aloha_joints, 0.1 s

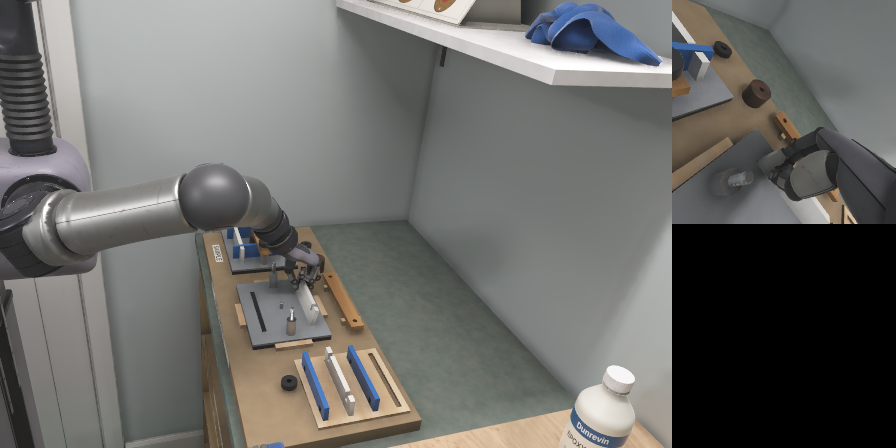R joints 117 29 51 111 65 53 -91, 506 -29 56, -5 -2 -100, 100 7 -6, 2, tips 13 34 102, 18 49 105, 5 48 104, -9 36 47. Torso joints 729. Base. Camera 236 -925 679, 31 84 -45, 95 -31 9
[2.035, 0.503, 0.889, 1.940, 1.129, 0.921, -1.586, 0.03, 0.013, 0.034, 0.102, 0.018, 0.049, 0.105, 0.005, 0.048, 0.104, -0.009, 0.036, 0.047, 0.729, 0.000, 0.000, 0.000]

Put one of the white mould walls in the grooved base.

[2.026, 0.503, 0.882, 1.943, 1.075, 0.918, -1.548, 0.00, 0.013, 0.053, 0.093, 0.017, 0.036, 0.099, 0.004, 0.038, 0.099, -0.009, 0.036, 0.047, 0.729, 0.000, 0.000, 0.000]
